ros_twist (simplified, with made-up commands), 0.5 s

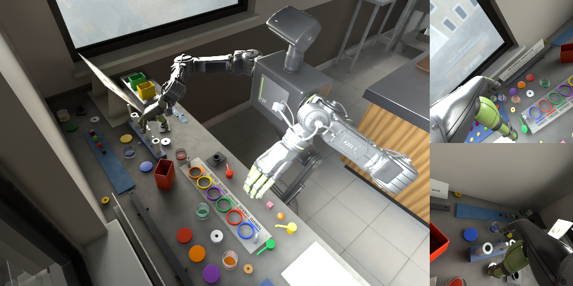R 558 -203 180, 0 -1 -100, 86 -52 0, 81, tips 15 -1 125, 24 96 127, 6 95 126, -9 40 66, -21 39 60. L 423 328 349, 0 0 -100, -100 1 0, 96, tips 15 12 123, 21 -106 124, 4 -106 125, -13 -107 122, -28 -104 102. Base. Camera 774 619 962, -37 -58 -73, -85 53 1

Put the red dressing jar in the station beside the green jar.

right_twist: {linear: {x: 0.057, y: 0.223, z: -0.042}, angular: {x: -0.02, y: -0.01, z: -0.31}}
right_gripper: {position: 0.078}
right_thumb: {thumb_x: 0.000, thumb_y: 0.007, thumb_z: 0.001}
right_index: {index_x: 0.000, index_y: 0.013, index_z: 0.001}
right_middle: {middle_x: 0.000, middle_y: -0.008, middle_z: 0.000}
right_ring: {ring_x: -0.002, ring_y: 0.000, ring_z: -0.001}
right_little: {little_x: 0.000, little_y: 0.000, little_z: 0.000}
left_twist: {linear: {x: 0.000, y: 0.001, z: 0.000}, angular: {x: 0.00, y: 0.00, z: 0.00}}
left_gripper: {position: 0.096}
left_thumb: {thumb_x: 0.000, thumb_y: 0.000, thumb_z: 0.000}
left_index: {index_x: 0.000, index_y: 0.000, index_z: 0.000}
left_middle: {middle_x: 0.000, middle_y: 0.000, middle_z: 0.000}
left_ring: {ring_x: 0.000, ring_y: 0.000, ring_z: 0.000}
left_little: {little_x: 0.000, little_y: 0.000, little_z: 0.000}
cmd_vel: {linear: {x: 0.000, y: 0.000}, angular: {z: 0.000}}
